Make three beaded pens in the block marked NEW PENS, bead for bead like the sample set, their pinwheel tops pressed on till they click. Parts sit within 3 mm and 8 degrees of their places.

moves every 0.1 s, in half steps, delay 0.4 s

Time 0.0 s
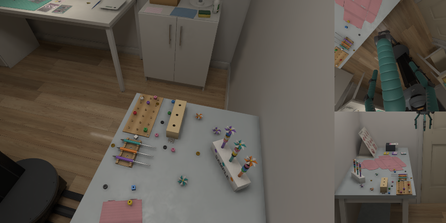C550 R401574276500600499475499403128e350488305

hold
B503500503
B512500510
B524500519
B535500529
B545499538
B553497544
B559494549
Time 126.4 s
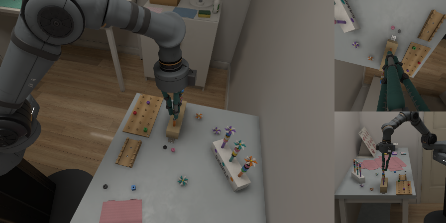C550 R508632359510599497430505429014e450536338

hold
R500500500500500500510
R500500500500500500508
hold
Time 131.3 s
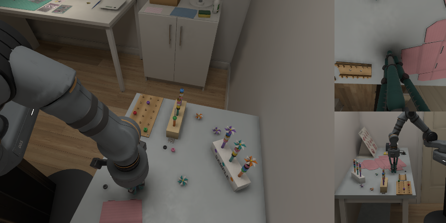C550 R476657303500600500561500421016e441534300

R545438565499512501500
R548436571501516501500
R550438575500520500500
R550440578500522500500
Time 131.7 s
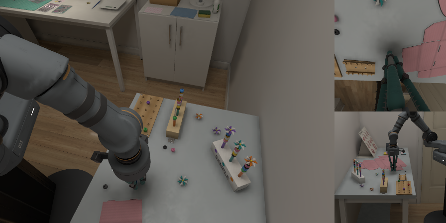C550 R478650306500600500561500421016e439531303

R553440581500524500500
R554444579500524500500
R556448581500524500500
R556452584500522500500
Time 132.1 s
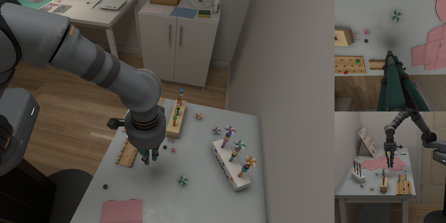C550 R490635324500600500550500413016e441529315

R554462582499516499500
R551470577499510499500
R541482561
R528494540
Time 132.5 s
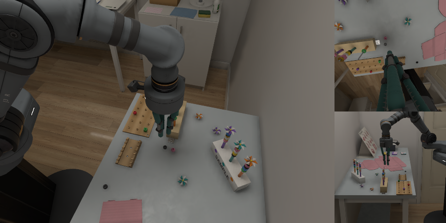C550 R501622341499600500533500406016e448533327

R515498519
hold
hold
hold
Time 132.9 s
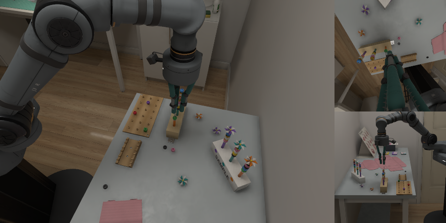C550 R511616356499600499527500404016e456540338

R493508502
R487514502
R490514502
R497514500
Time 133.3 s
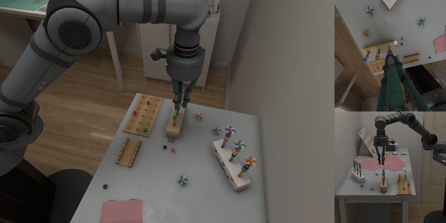C550 R512616358500600500527500404016e456540339

R501514501
R501514501
R500522500
R500532497
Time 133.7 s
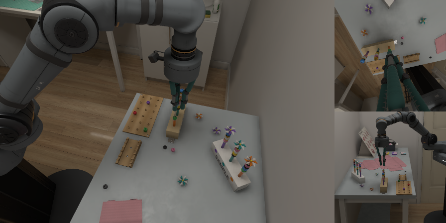C550 R510619358500600500527500404016e455539338

R501540499e505514491
R500542500
R501532499
R500518500
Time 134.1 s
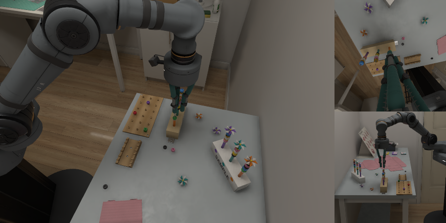C550 R510623358500600500527500404016e455541338

hold
R500502500
hold
hold
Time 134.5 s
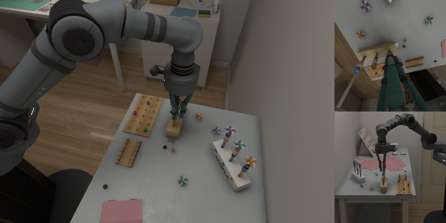C550 R510631358500600500527500404016e457543337

R500500500500500500510
hold
hold
hold
R500496500
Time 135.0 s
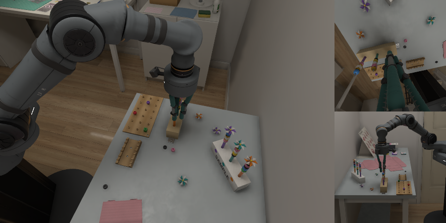C550 R510632358500600500527500404016e457543337

R500482500
R499468499
R494470500
R489482497500498500500
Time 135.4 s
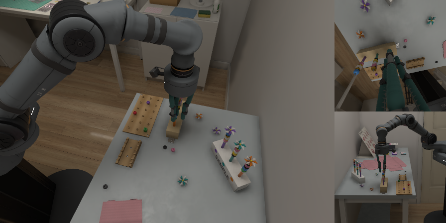C550 R510632358500600500527500404026e457543337

R480510483500488500500
R475536465500476500500
R472560451500460500500
R472578443499446501500
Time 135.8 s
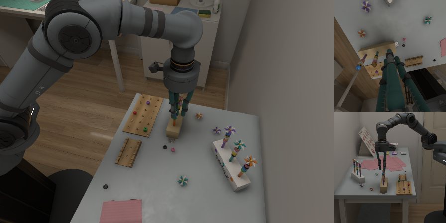C550 R510626358500600500527500404026e455541337

R476586444501446501500
R479574452501456501500
R484556465500474500500
R493538485
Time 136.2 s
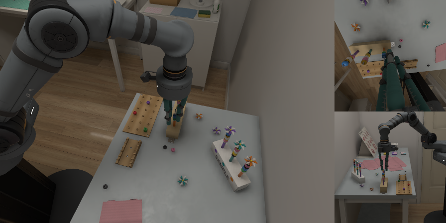C550 R504635350500600500549499413026e452539330

R497520494500498500500
hold
hold
hold
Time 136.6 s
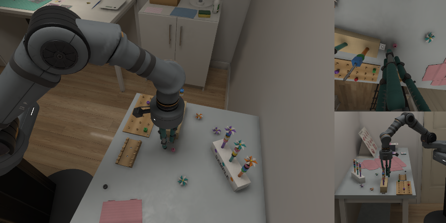C550 R500650341500600500571500430026e454543325

R499512501
R497524503
R499526501
R500520500
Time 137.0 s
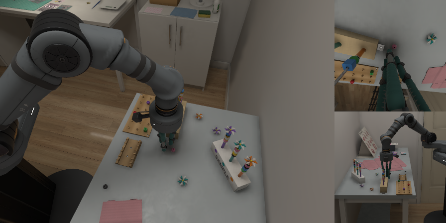C550 R500652340500600500571500430026e454543325

R500512500
hold
hold
R500500500500500500474
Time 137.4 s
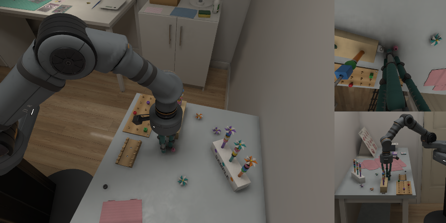C550 R499657341500600500571500430026e456545326

hold
hold
hold
hold
hold
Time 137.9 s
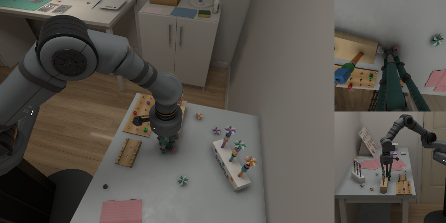C550 R499657341500600500571500430025e456546326

hold
hold
R500498500
R500484500
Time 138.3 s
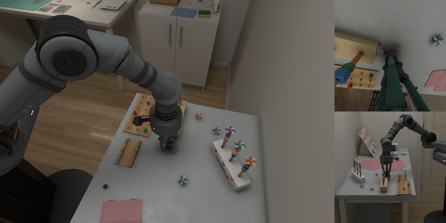C550 R499657341500600500571500430014e456546326

R500466503
R504442510
R509422517
R513410524
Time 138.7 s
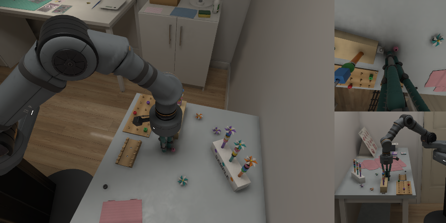C550 R499656341500600500571500430014e455545326

R515408528
R519408535
R524412542
R527426548
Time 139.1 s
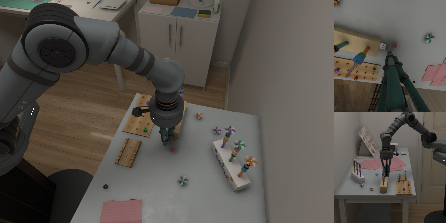C550 R500645343500600500571500430014e452540326

R528442552
R525464546
R519484535
R510496518
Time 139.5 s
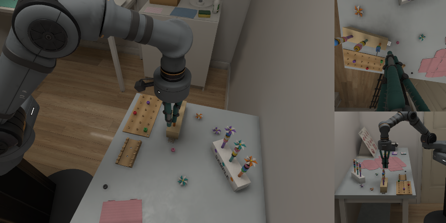C550 R504625350500600500571500430014e450536330

hold
hold
hold
R496510496
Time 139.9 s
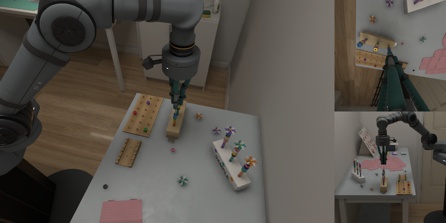C550 R510616360500600500571500430014e454539339

R491518492
R494518492
R500514497
R500514500
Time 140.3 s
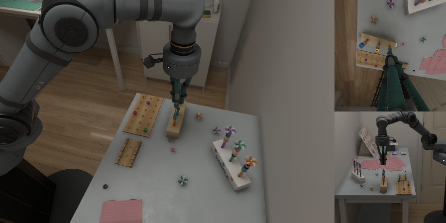C550 R510616360500600500571500430014e454539339

R500516500
R499526499
R496538499
R497536500
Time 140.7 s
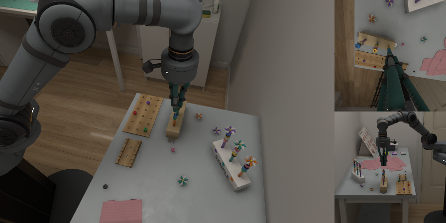C550 R509619358500600500571500430014e454539338

R500522500e501510493
R501510499
hold
hold
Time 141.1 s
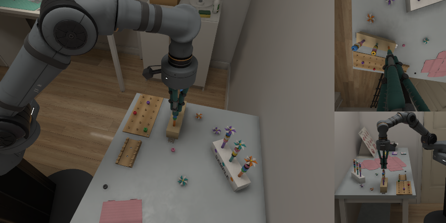C550 R508626358500600500571500430014e454540337

R499500501
hold
hold
hold
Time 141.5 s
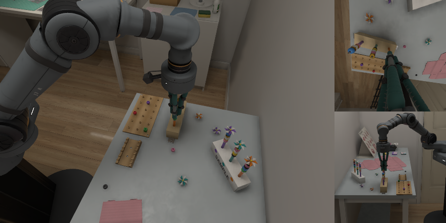C550 R508628358500600500571500430014e455541336

hold
hold
R500500500500500500513
hold
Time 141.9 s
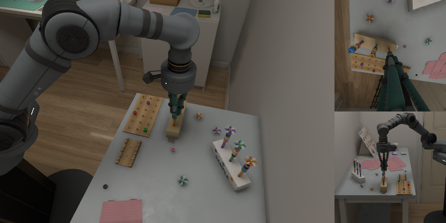C550 R508628358500600500571500430014e455541336

hold
hold
R499496499
R500484497
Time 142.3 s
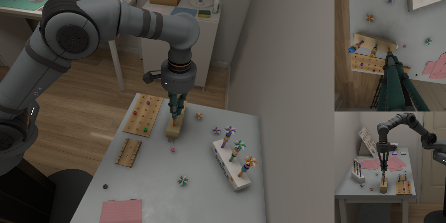C550 R508628358500600500571500430018e455541336

R501482487
R499498469
R497526448
R497558434
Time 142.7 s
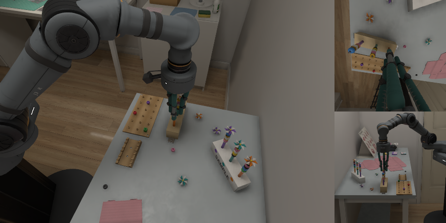C550 R508628358500600500571500430027e454541336

R497580434
R497586442
R498578456
R498560470
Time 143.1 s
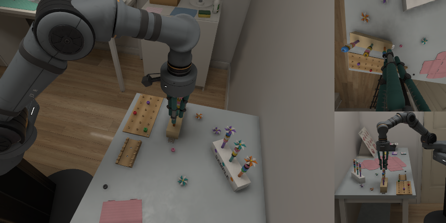C550 R508628352500600500571500430027e454540332

R500538486
R500518494
hold
hold
